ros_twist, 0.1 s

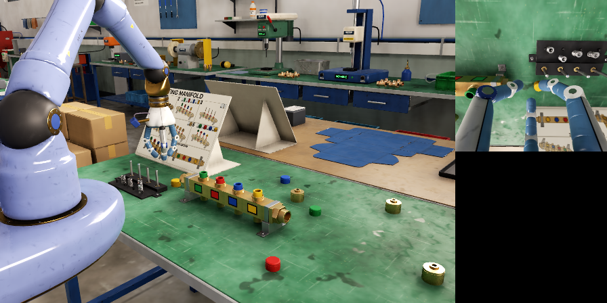R 508 218 132, 0 -1 -100, 50 87 -1, 31, tips 0 -24 147, 20 12 146, -21 12 147. Base. Camera -203 -758 506, 68 67 -30, 69 -72 -3

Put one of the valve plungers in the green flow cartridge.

twist: {linear: {x: -0.015, y: 0.117, z: -0.077}, angular: {x: 0.00, y: 0.00, z: 0.00}}
gripper: {position: 0.031}
thumb: {thumb_x: 0.000, thumb_y: 0.000, thumb_z: 0.000}
index: {index_x: 0.000, index_y: 0.000, index_z: 0.000}
middle: {middle_x: 0.000, middle_y: 0.000, middle_z: 0.000}
cmd_vel: {linear: {x: 0.000, y: 0.000}, angular: {z: 0.00}}
